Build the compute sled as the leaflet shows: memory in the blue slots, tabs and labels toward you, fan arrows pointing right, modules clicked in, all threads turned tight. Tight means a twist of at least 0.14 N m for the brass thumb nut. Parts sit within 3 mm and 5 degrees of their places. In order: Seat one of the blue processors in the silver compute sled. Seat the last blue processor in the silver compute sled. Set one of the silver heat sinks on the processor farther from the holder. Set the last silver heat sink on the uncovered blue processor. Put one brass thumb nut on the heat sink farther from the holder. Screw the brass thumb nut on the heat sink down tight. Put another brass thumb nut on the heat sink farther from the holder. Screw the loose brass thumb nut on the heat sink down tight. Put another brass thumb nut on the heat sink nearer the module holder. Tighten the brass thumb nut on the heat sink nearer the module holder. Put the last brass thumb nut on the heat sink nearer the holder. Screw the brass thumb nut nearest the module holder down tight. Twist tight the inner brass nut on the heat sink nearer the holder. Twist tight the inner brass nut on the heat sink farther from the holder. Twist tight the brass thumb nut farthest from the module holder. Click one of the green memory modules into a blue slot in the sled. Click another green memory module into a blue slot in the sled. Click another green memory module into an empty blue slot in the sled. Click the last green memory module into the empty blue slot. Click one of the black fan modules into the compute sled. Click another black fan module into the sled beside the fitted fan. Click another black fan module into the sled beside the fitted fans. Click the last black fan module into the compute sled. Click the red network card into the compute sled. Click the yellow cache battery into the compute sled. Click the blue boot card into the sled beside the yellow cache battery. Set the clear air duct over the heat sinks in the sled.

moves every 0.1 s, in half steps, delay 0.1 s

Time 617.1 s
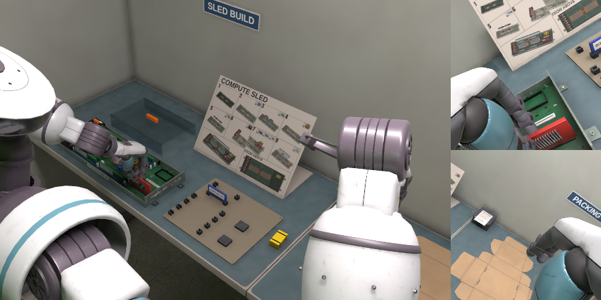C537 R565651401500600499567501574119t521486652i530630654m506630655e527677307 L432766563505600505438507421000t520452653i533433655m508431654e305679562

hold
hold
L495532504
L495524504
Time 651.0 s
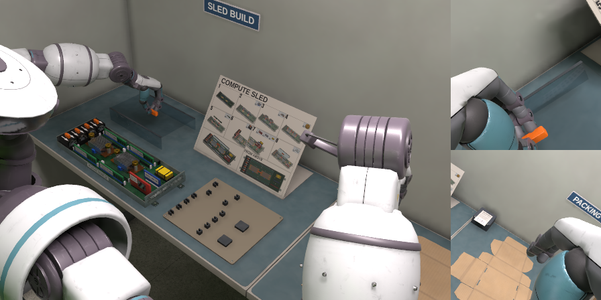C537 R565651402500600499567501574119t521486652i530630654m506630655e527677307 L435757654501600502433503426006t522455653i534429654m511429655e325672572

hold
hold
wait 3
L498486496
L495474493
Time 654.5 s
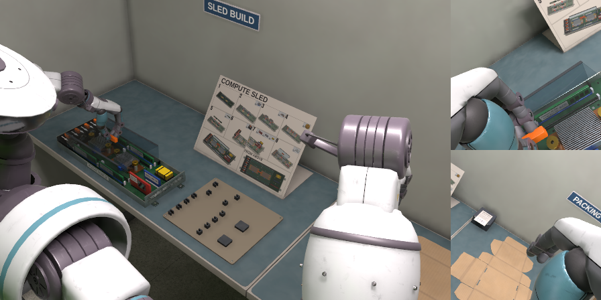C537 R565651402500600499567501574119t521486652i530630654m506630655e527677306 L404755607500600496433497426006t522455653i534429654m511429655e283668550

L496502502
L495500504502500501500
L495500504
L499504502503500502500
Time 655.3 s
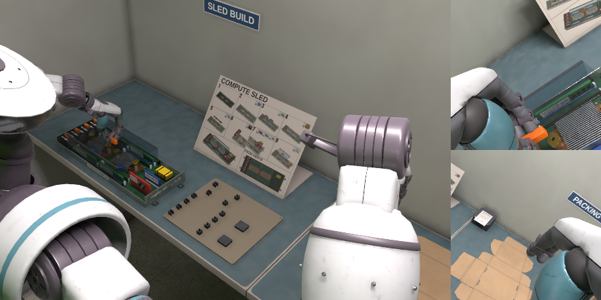C537 R565651402500600499567501574119t521486652i530630654m506630655e527677306 L404758608497600499433497426006t522455653i534429654m511429655e285669551

L503502502503500499500
L500500500
L498502499504500498500
L498504496506500494500m497517491
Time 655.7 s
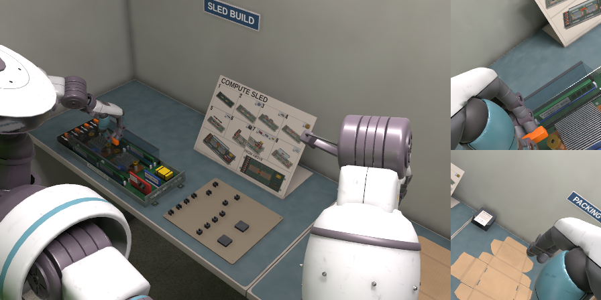C537 R565651402500600499567501574119t521486652i530630654m506630655e527677307 L405759608496600500433498426006t522455653i534429654m511429655e286669551

L498508496506500494500
L498508496505500496500
L497508498505500496500
L497508498
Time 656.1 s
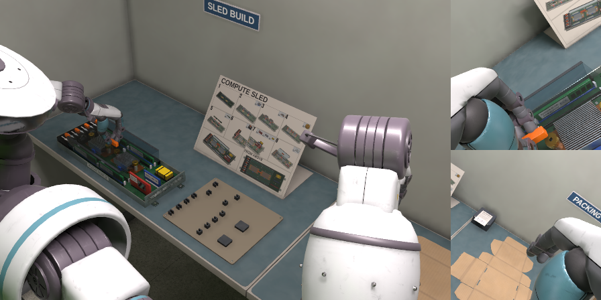C537 R565651402500600499567501574119t521486652i530630654m506630655e527677306 L404761607500600503433502426006t522455653i534429654m510429655e284669550

L497506498501500498500
L499502497
L499500497498500499500
L499500497
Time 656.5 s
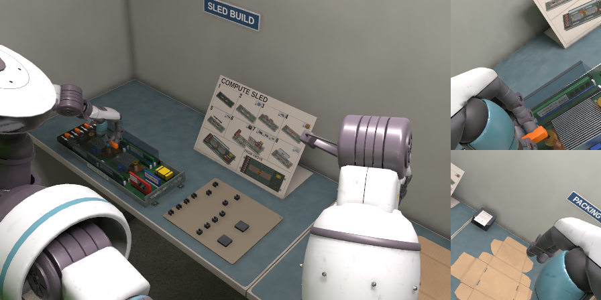C537 R565651402500600499567501574119t521486652i530630654m506630655e527677306 L404762607501600505433504426006t522455653i534429654m510429655e283669549

L499502497
hold
hold
L500498500
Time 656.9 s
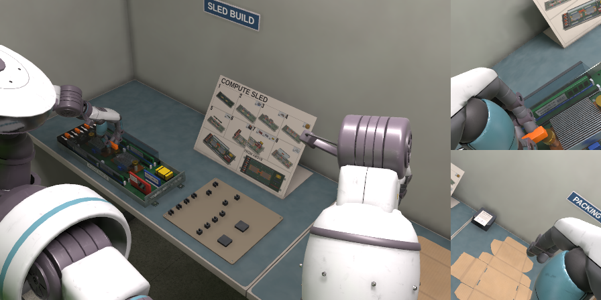C537 R565651402500600499567501574119t521486652i530630654m506630655e527677306 L404763607502600504433504426006t522456653i534428655m510429655e283670549

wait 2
L500500500t502484495i499507498m499509496
Lt501500500i500501500m500501500
Lt500501500i500499500m500499500
hold
Lt500500499i500499499m500499499
Lt500501500i500499500
Lt500504500i500495500m500495500
Lt500509500i500491500m499490500
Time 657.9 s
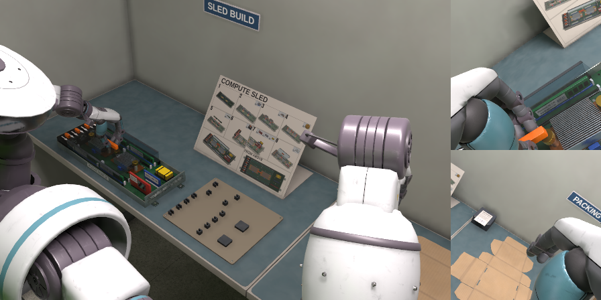C537 R565651402500600499567501574119t521486652i530630654m506630655e527677306 L404763607502600504433504426011t522458653i534426654m510427654e283670549

Lt500512500i500491500m499490500
Lt500512500m499494500
hold
Lt499505500
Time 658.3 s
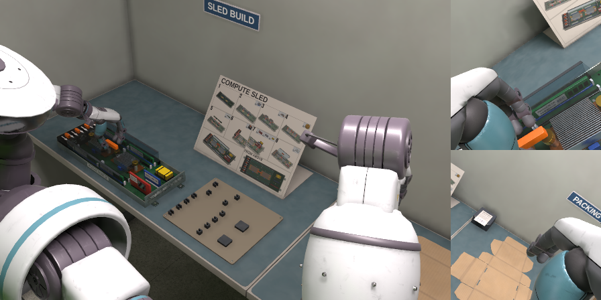C537 R565651402500600499567501574119t521486652i530630654m506630655e527677306 L404763607502600504433504426033t522470653i534417654m509416655e283670549

L500494500
L500480500t499501500
L498458496t500497500
L492436491t500495500
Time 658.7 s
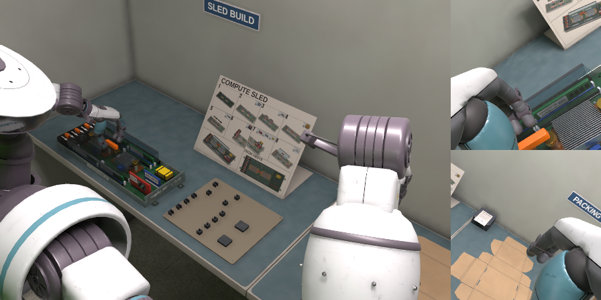C537 R565651402500600499567501574119t521486652i530630654m506630655e527677306 L404760607502600504433504426036t521472653i534417654m509416655e283669549

L483420478
L470410469
L463408460
Re498500499 L461412456e451498449
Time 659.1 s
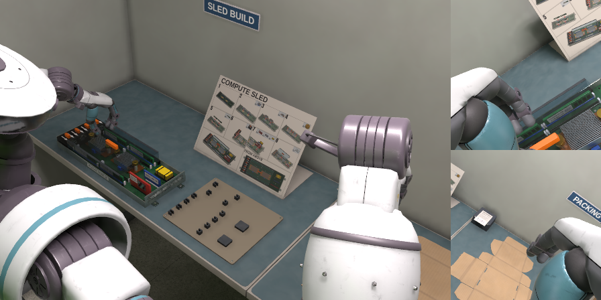C537 R565651402499600499567501574119t521486652i530630654m506630655e527677306 L398740600502600504433505426031t521468653i534416654m509416655e272665540

L462418457e455506451
L462418457
L469434466
L480460479
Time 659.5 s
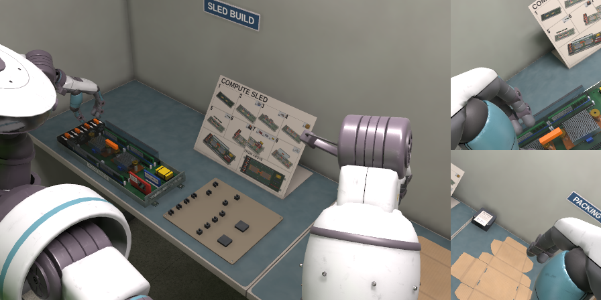C537 R565651402499600499567501574119t521486652i530630654m506630655e527677306 L391725592502600505433505426031t521468653i534416654m509416655e265666531

L490476490
hold
L500500500499500502500
hold
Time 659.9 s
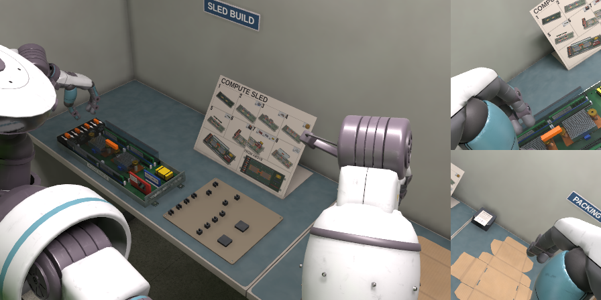C537 R565651402499600499567501574119t521486652i530630654m506630655e527677306 L389720590501600504433504426031t521468653i534416654m509416655e263666528

hold
hold
hold
hold
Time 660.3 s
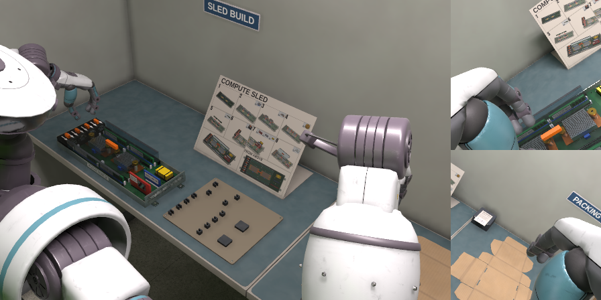C537 R565651402500600499567501574119t521486652i530630654m506630655e527677306 L389720590501600504433504426031t521468653i534416654m509416655e263666528

hold
hold
hold
hold
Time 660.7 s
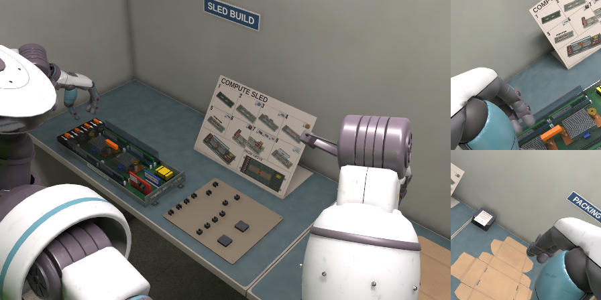C537 R565651402500600499567501574119t521486652i530630654m506630655e527677306 L389720590501600504433504426031t521468653i534416654m509416655e263666528

hold
hold
hold
hold
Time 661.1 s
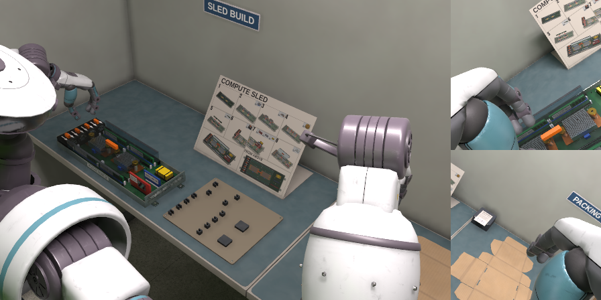C537 R565651402500600499567501574119t521486652i530630654m506630655e527677306 L389720590501600504433504426031t521468653i534416654m509416655e263666528

done
